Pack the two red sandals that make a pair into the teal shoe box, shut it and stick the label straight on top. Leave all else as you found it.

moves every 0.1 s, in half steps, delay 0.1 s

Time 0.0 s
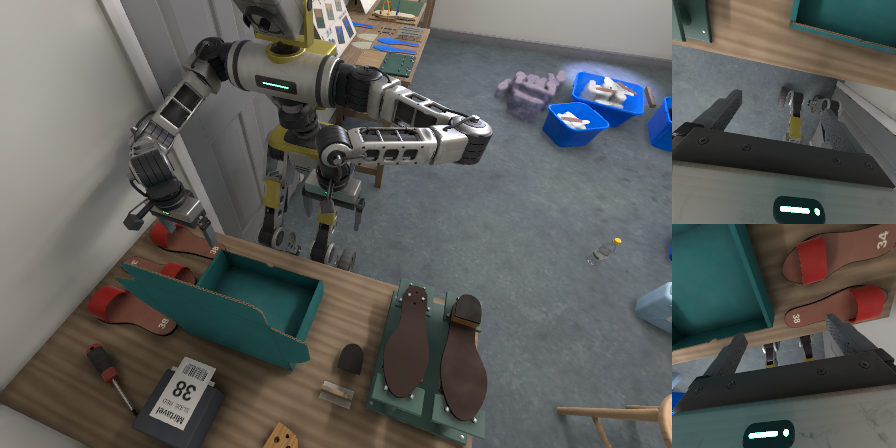C552 R413653365500600500407500536110e380627422 L498644370500600500407500536110e568599387

hold
R500494500 L500494500
R500482500e500482500 L500482500e500482500
R500466500e500464500 L500466500e500464500
R500454500e500454500 L500454500e500456500
R500448500e500452498 L500448500e500454500
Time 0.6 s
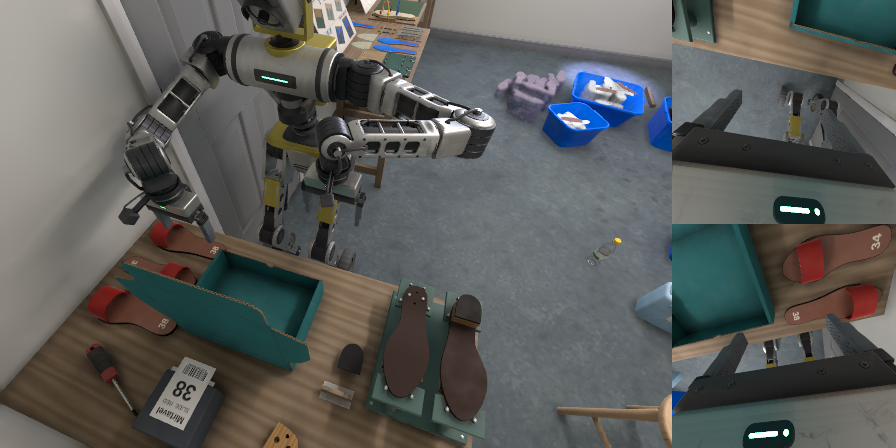C552 R413648365500600500407500536110e380622422 L498638370500600500407500536110e568595387

R500452500e500456498 L500454500e500456500
R500460500e500462500 L500460500e500462500
R500464500e500464500 L500462500e500464500
R500472500e500468502 L500470500e500466500
R500486500e500478504 L500486500e502476500
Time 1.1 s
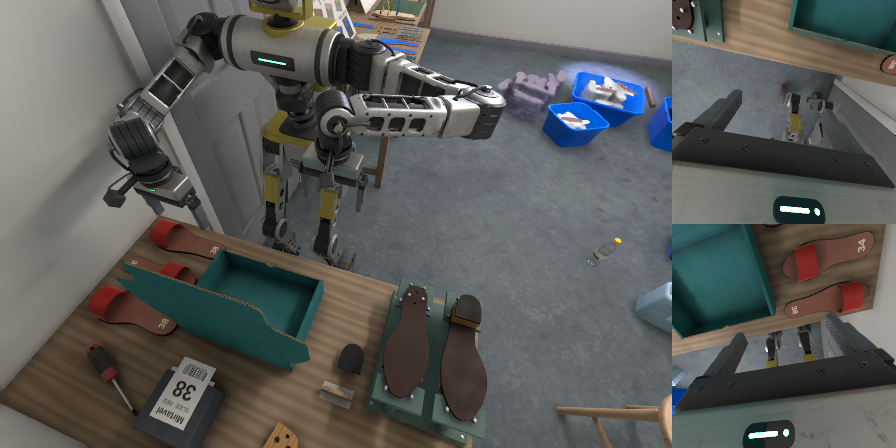C552 R413635365500600500407500536110e380609422 L498626370500600500407500536110e567581387

hold
hold
hold
hold
hold
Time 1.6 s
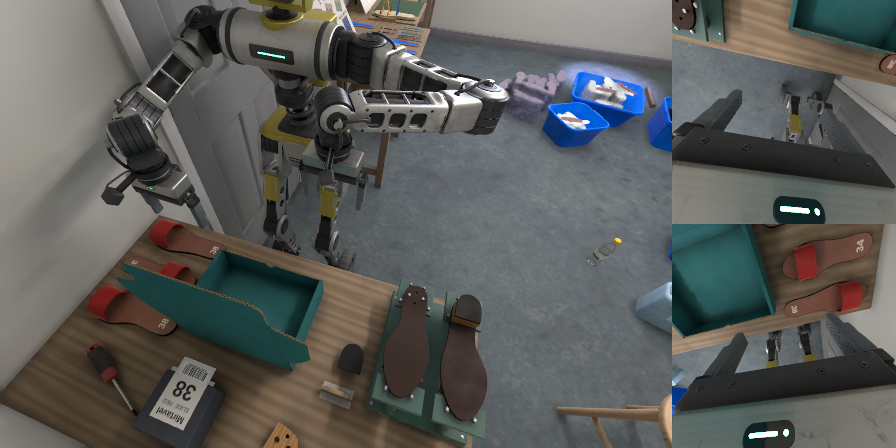C552 R413635365500600500407500536110e380608422 L498626370500600500407500536110e568580387

B500500504
B500500511
B500500519
B500500527
R502500500 L502500500 B500500534
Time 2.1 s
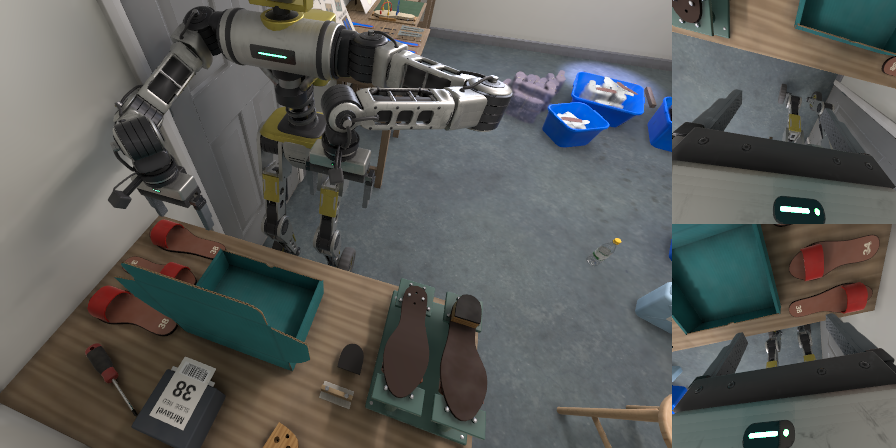C552 R417635362500600500405500532110e382608419 L503625371500600500405500532110e570580390

B500500542
B500500549
B500500555
B500500561
R502500500 B500500566
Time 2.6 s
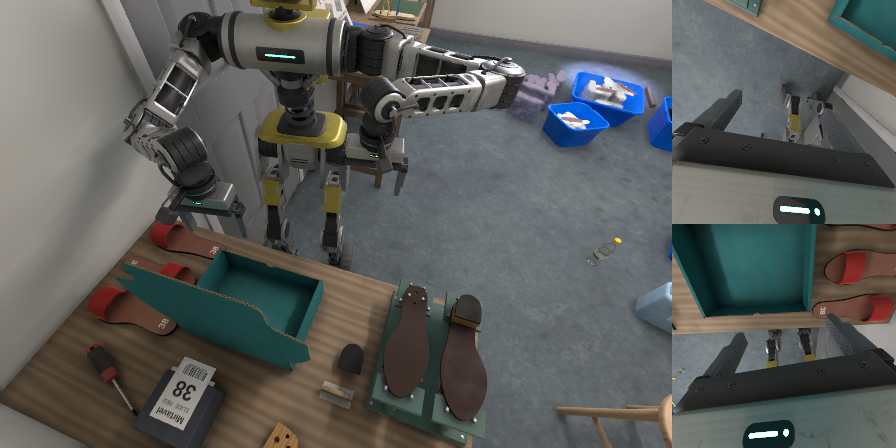C552 R439635354500600500401500514110e393608405 L521625378500600500401500514110e584580408

L502500502 B500500570
B500500574
B500500577
B500500579
B500500580
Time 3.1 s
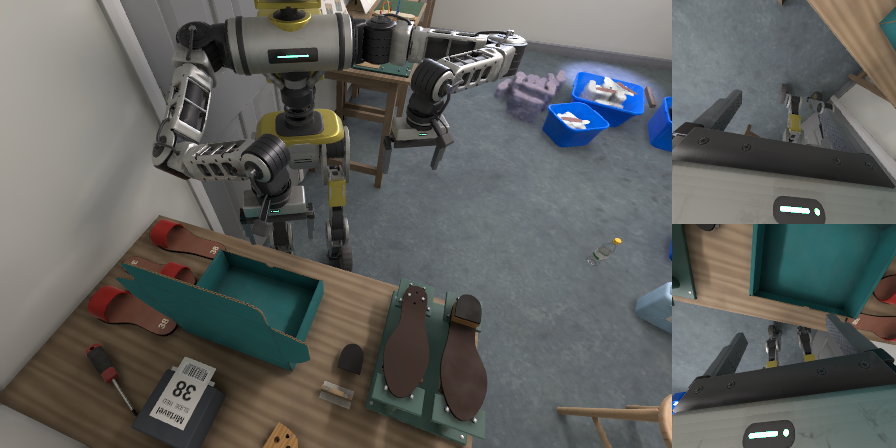C552 R475635350500600500401500486110e415608386 L547625397500600500401500485110e598580442

B500500580
B500500580
B500500578
B500500576
B500500574
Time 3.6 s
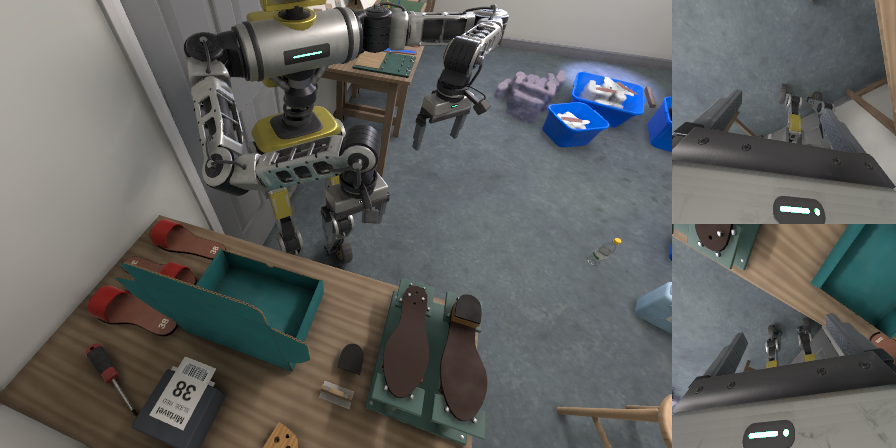C552 R513635357500600500410500456110e445608373 L567625423500600500410500456110e602580482

B500500570
B500500565
B500500560
B500500555
L500500498 B500500549
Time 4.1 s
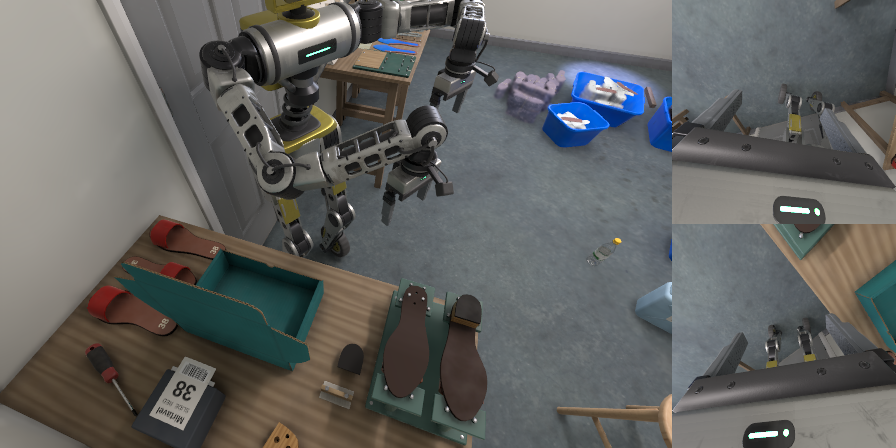C552 R541635371500600500424500435110e473608369 L577625449500600500424500435110e595580516

B500500542
R500500498 B500500534
B500500526
R498500498 B500500518
B500500510
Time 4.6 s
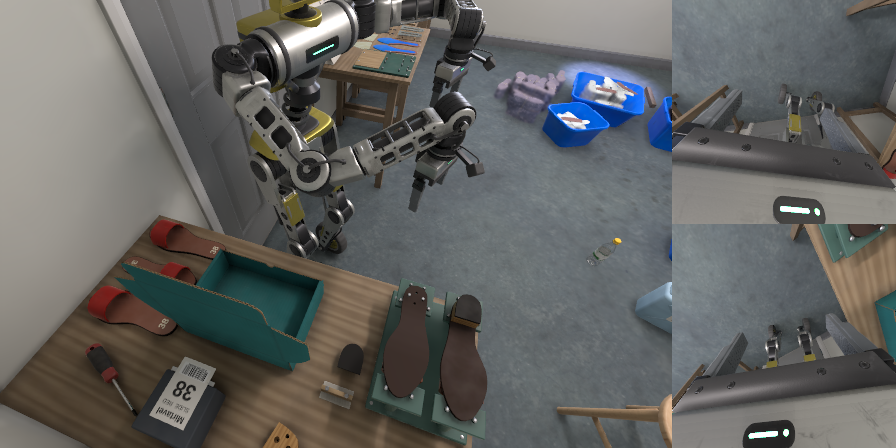C552 R555635382500600500434500425110e489608371 L579625464500600500434500425110e587580534

L500500498 B502500504
B509500500
R500500498 L500500498 B520500500
B532500500
B542500500
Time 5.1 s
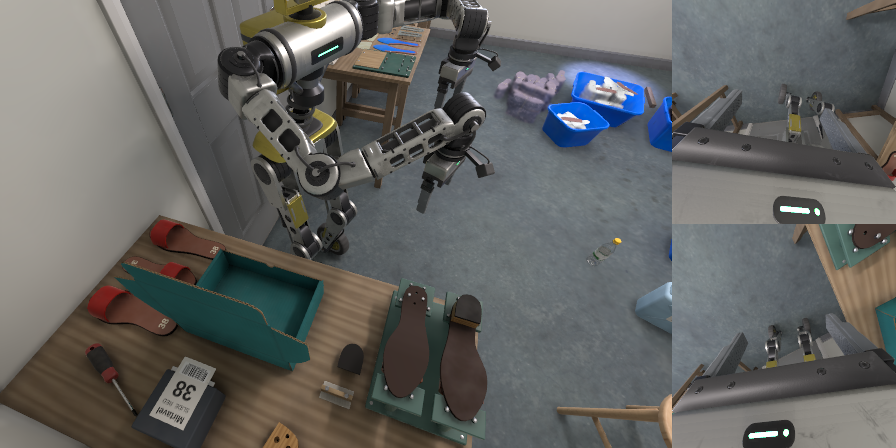C552 R560634379500600500435500424110e493608368 L584625461500600500435500424110e590580533

B550500501
B557500501
B562500501
B564500500
B563500500
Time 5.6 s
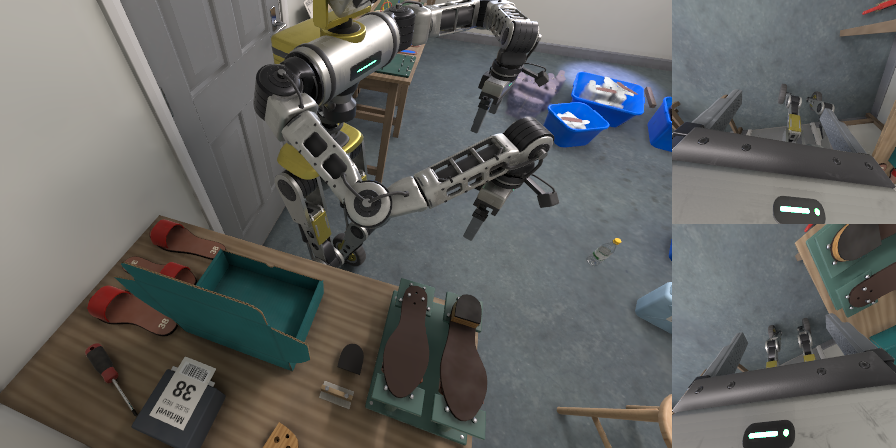C552 R583635359500600500435500424110e515608350 L607625441500600500435500424110e611580515

B560500500
B556500501
B550500501
B542500500
B531500500
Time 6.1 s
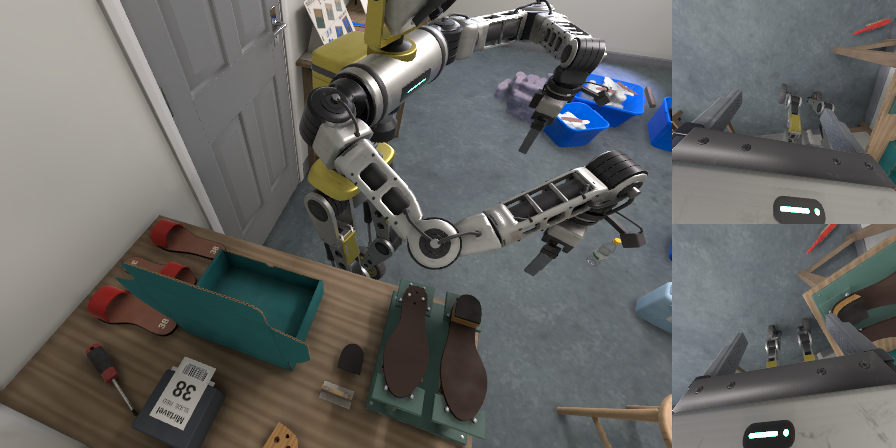C552 R608635338500600500435500424110e541608328 L631626421500600500435500424110e636580494

B520500500
B509500500
B502500497
B499500491
B499500484
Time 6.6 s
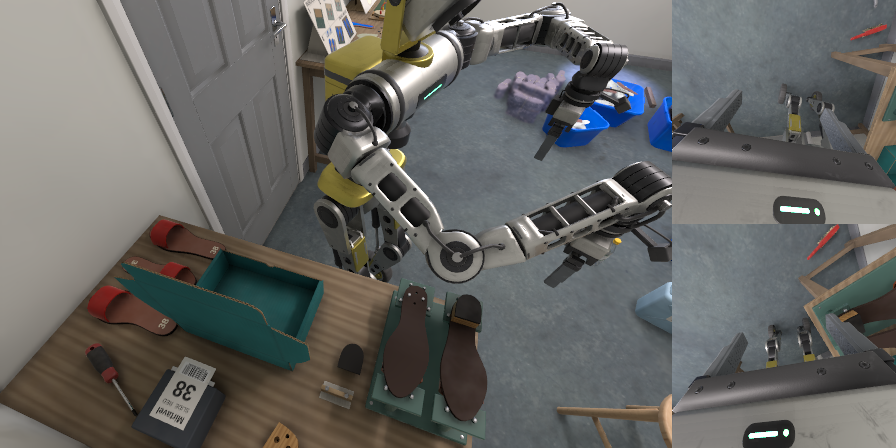C552 R613635333500600500435500424110e548608322 L637625415500600500435500424110e644580487

B500500476
L500500498 B501500469
B501500462
R498500498 B501500455
B500500449
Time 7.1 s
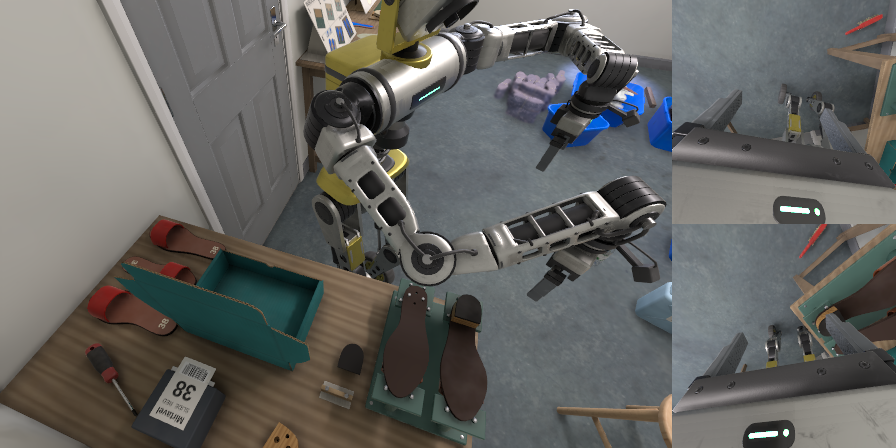C552 R601635324500600500426500432110e537608321 L635625403500600500426500432110e649580475

B500500444
B500500439
L500500498 B500500434
B500500430
R498500500 B500500426
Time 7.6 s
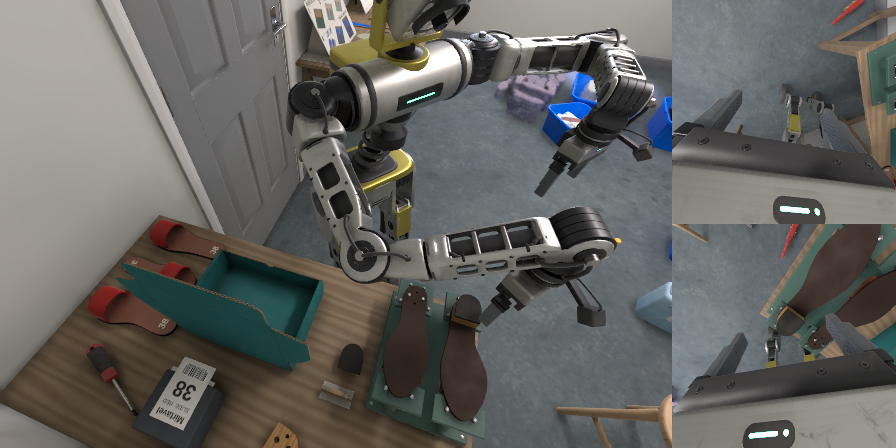C552 R575635310500600500413500451110e513608321 L627625378500600500413500451110e657580446

B500500423
B500500421
B500500420
B500500419
B500500418
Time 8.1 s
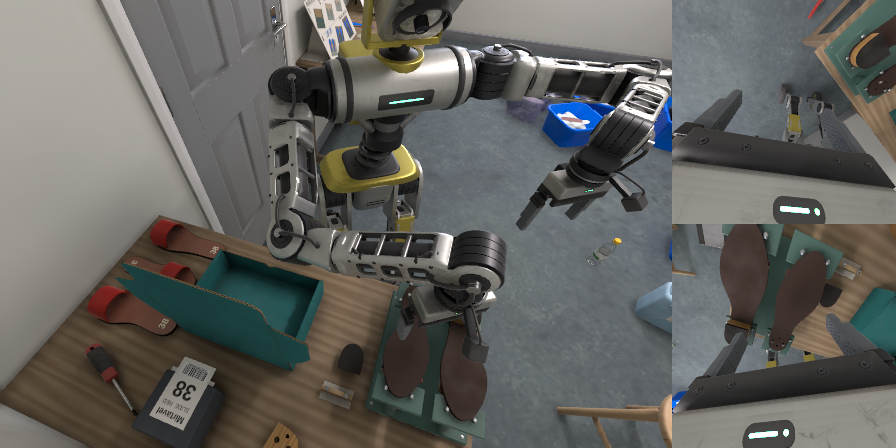C552 R538635301500600500402500480110e482608331 L608625351500600500402500480110e658580407

B500500419
B500500421
B500500423
B500500425
B500500428
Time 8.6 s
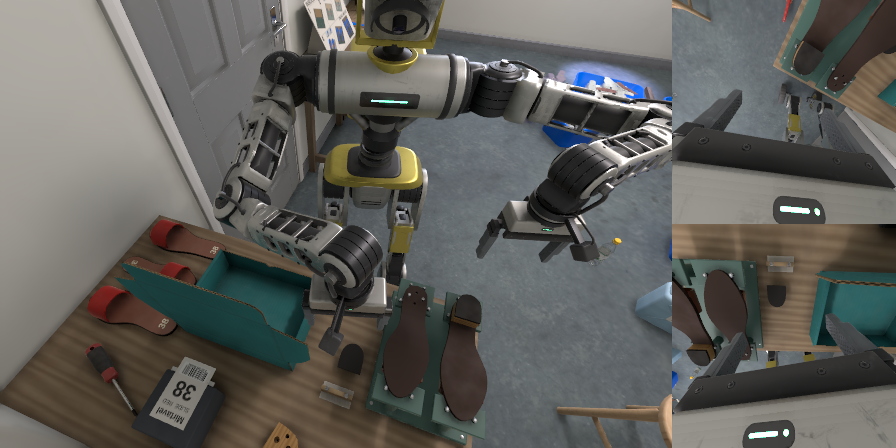C552 R500635304500600500401500511110e455608350 L581625331500600500401500511110e646580368

B500500432
B500500436
B500500441
B500500447
B500500453
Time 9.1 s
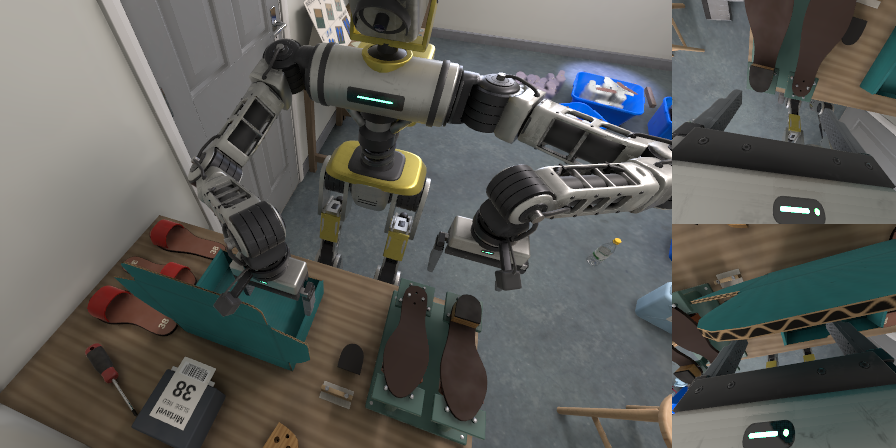C552 R470635315500600500406500535110e438608371 L556625321500600500406500535110e627580340

R502500498 B500500459
L502500500 B500500466
B500500473
B500500480
B500500487
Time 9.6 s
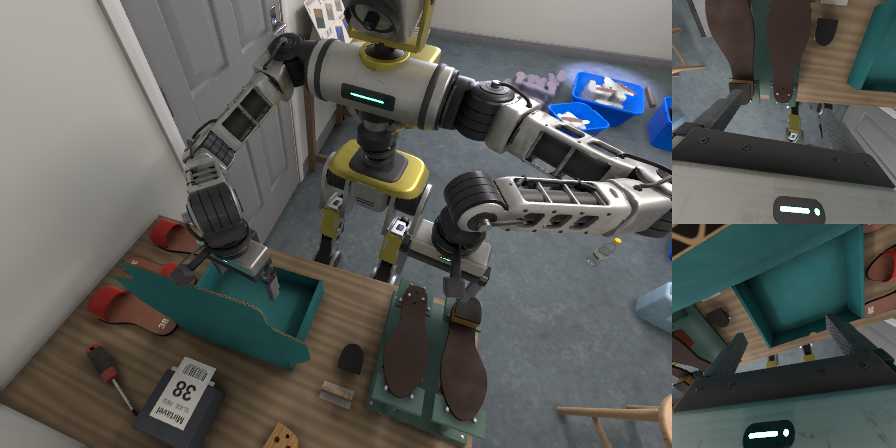C552 R456635324500600500412500548110e431608385 L541625318500600500412500548110e613580327

R502500500 L502500500
hold
hold
hold
hold
R490504502498500500470 L488496497500508502460
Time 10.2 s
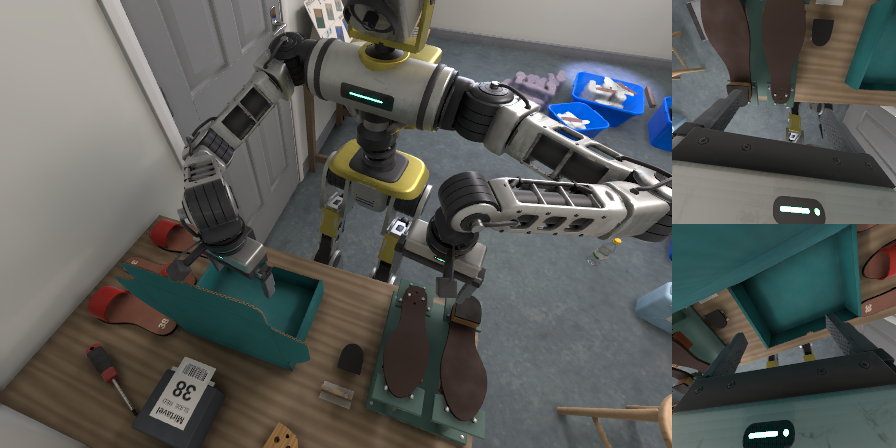C552 R455635325500600500413500549110e431608387 L540625318500600500413500549110e611580325

R476510505496498502500e477496517 L474492493498516506460
R454518508494498504500e459488532 L452486488497528512460
R435524511490496504500e446484546 L433478485495542516463
R419530515488496503500e439480557 L415472480491554520500
R411534518488496503500e445490566 L403470478489560524500
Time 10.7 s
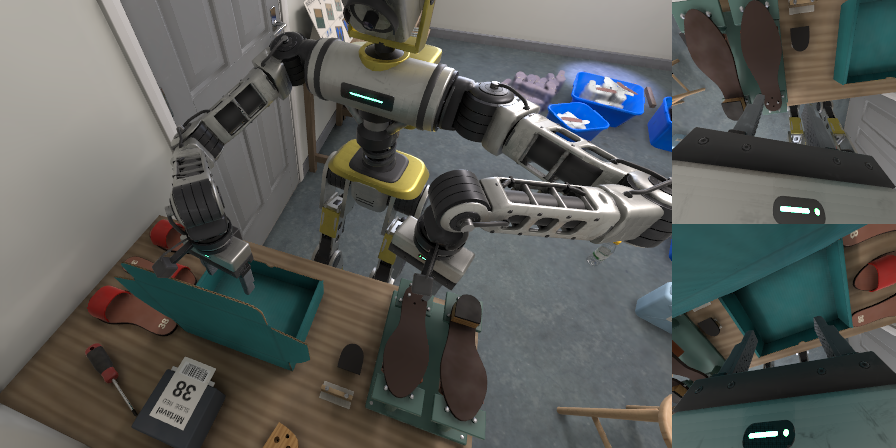C552 R445638327498600495412500547080e422606394 L530622315492600499426495567040e606579322

R407534518486496505500 L399470476487560523500
R405536518486494505500 L401468476483560523500
R405536518486494505500 L401468476481560523500
R407536518486496507500 L399466476477560523500
R407536518486496507500 L399468476475558523500
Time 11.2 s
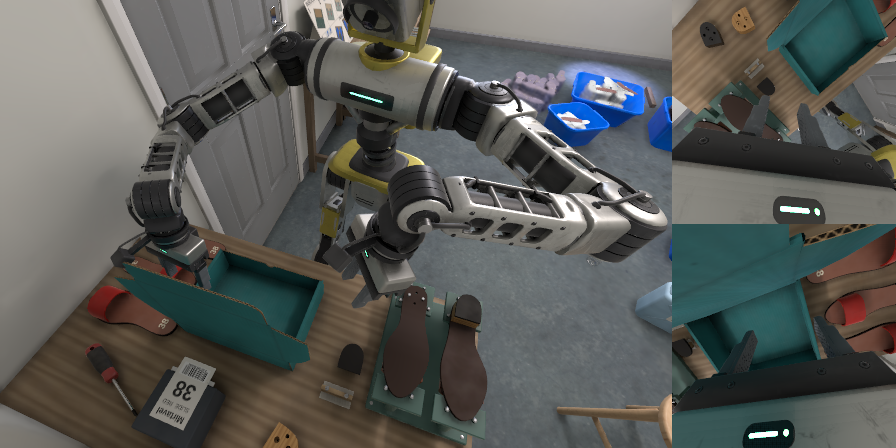C552 R419648332494598482410502543080e411607412 L503613308469595497476496597040e590579315

R405536518486496505500 L403468478473556523500
R405536518488496505500 L413470478473550521500
R407534518488496507500 L427474483475542519500e460496498
R407534518486496507500 L446482488481530513500
R407534520486496507500 L468488493488518507500
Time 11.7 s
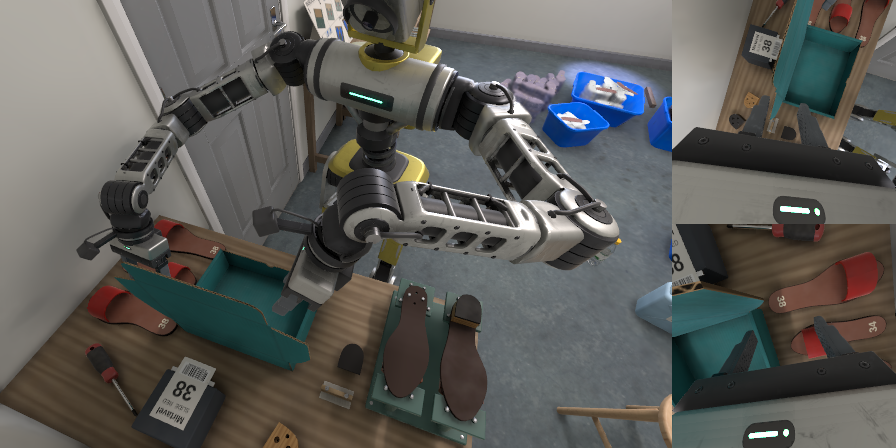C552 R391659337489594468408502538080e406610427 L476605302448585495527522594040e572579313

R405534520486496507500 L484494495
R409534518486496507500
R417532516488496507500
R429526513490498508500 L502500500
R452518508494498506500e504498492
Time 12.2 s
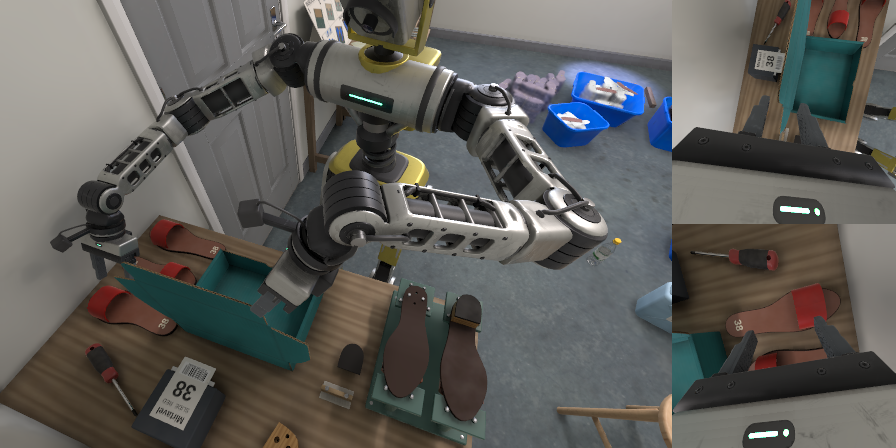C552 R368668341485589457406501534080e406612430 L473604301446584495531526591040e571579313

R472510505496498502500
R486504503
hold
hold
R500500500
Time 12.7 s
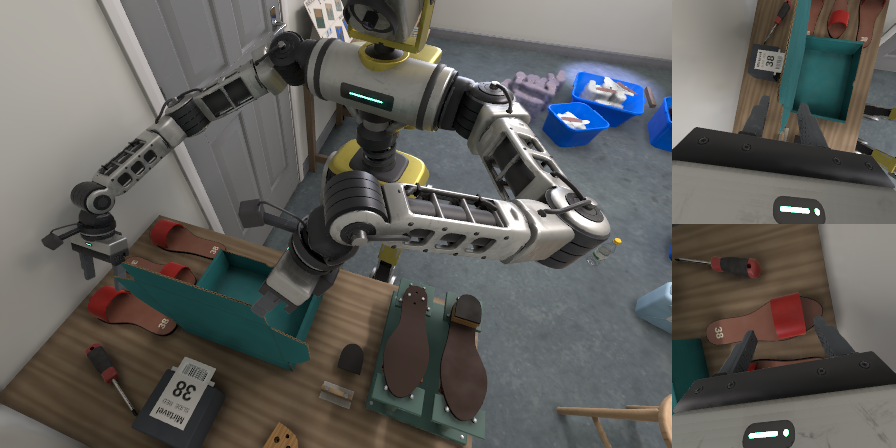C552 R360671343484587453406500533080e407612429 L473604301446584495531526591040e571578313

R500502500
R496506500
R492514500
R490526494
R489536487500498500500
R489538481
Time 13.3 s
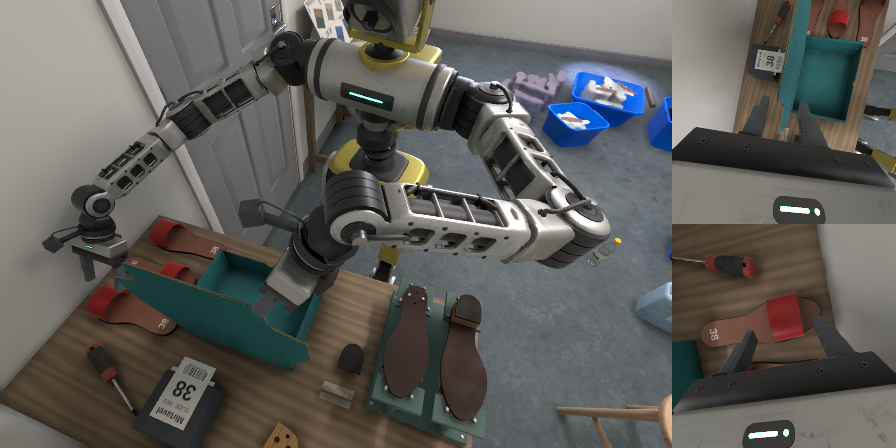C552 R358675342484587453406500533080e409614424 L473603301446584495531526591040e571578313

R491538482
R495530486
R496518490
hold
hold
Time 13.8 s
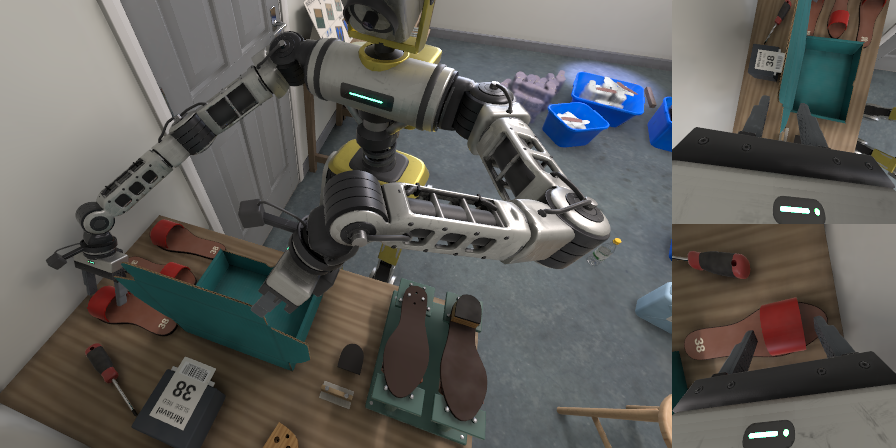C552 R356683338484587453405500532080e413615414 L473603301446584495531526591040e571578313

hold
hold
R500502500500500500460
R500500500500500500460
R500500500500500500460
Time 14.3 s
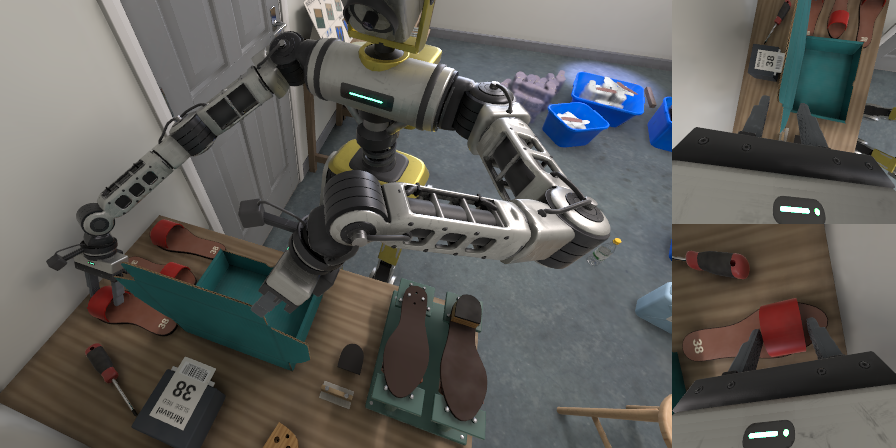C552 R356683338484587453405500532049e413615414 L473603301446584495531526591040e571578313

R498500502500500500490
R498498500500500500490
R500490500500500500490
R502480500
R502462504
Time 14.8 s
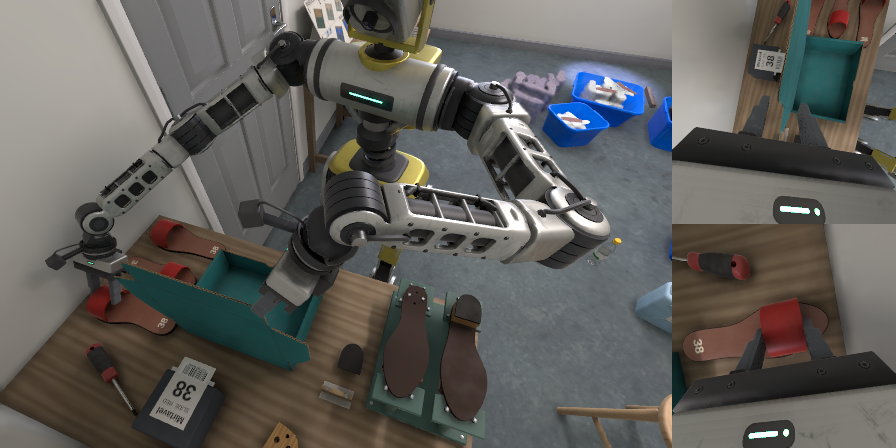C552 R356682338484587453405500532049e413615414 L473604301446584495531526591040e571578313

R504446508
R509436524
R514432539
R522432551
R532438553e480472587
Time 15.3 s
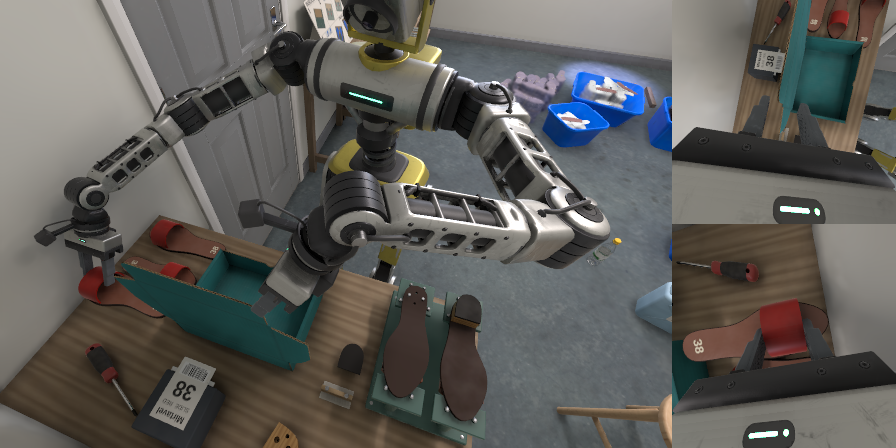C552 R359666345483587453405500533049e407611429 L473603301446584495531526591040e571578313

R544452540e487470573
R559466521
R576482495
R587496476 L500500500
R592502466
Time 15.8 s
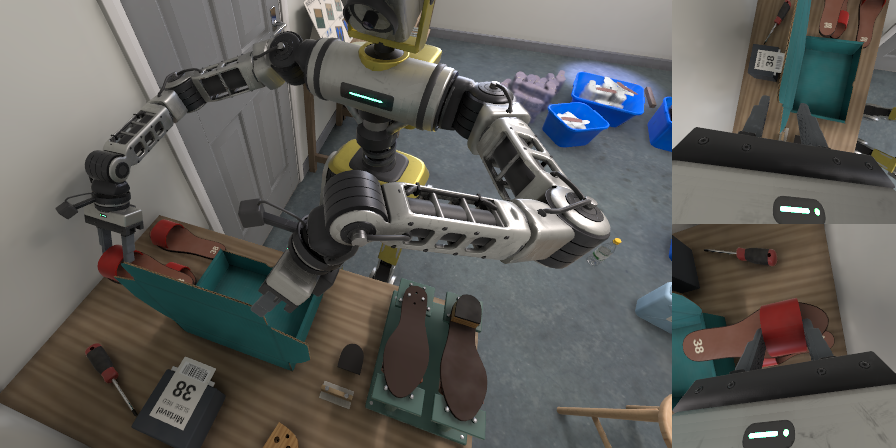C552 R375656351483587453405500533049e403606446 L473603301446584495531526591040e571578313

R596504464
R596504464
R596504462
R596504462
R596504464
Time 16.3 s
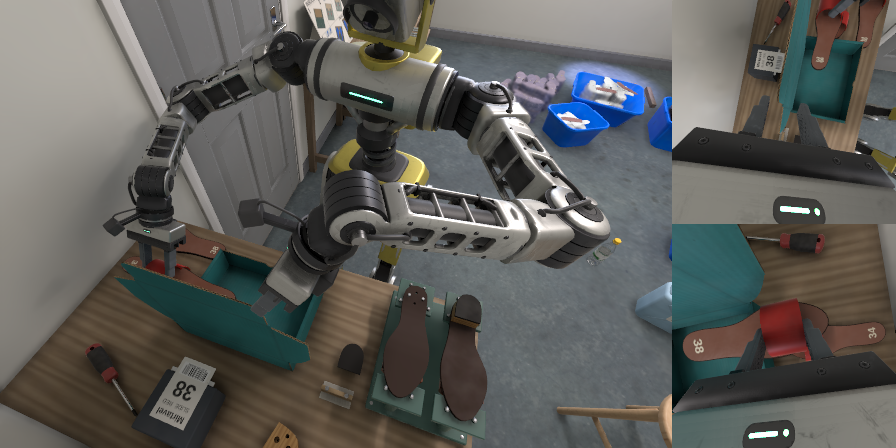C552 R401658341483587453405500533049e405611440 L473603301446584495531526591040e571578313

R594504464498500498500e514520453
R594504464
R585502468
R571502471
R551502480
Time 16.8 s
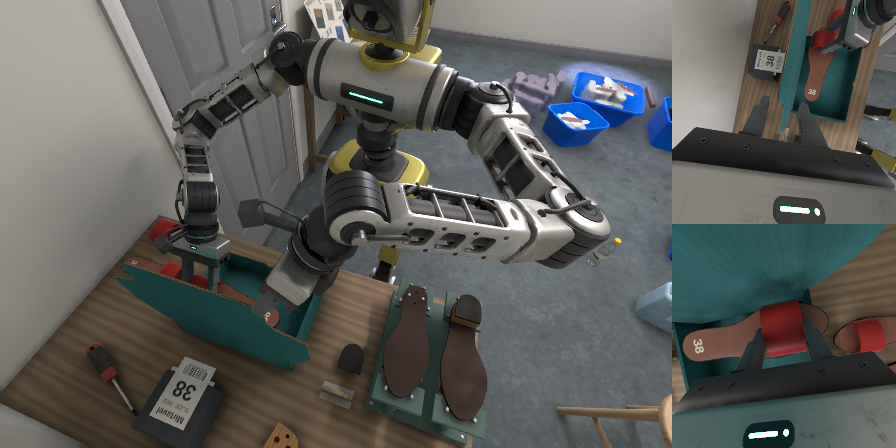C552 R426659331484587453406500533049e410617426 L473603301446584495531526591040e571578313

R530500489
R514498495
R504500498500500500500
R500500500
hold
